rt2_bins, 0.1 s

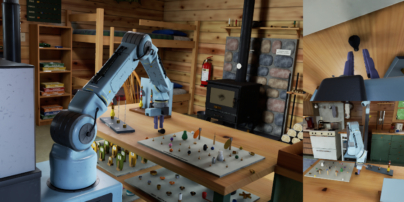R 607 164 31, -1 -7 -100, -100 7 1, 21. Base. Camera -427 -871 432, 67 72 -19, 74 -67 6

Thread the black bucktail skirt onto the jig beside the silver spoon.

0 128 128 126 128 128 128 181 128 128 128
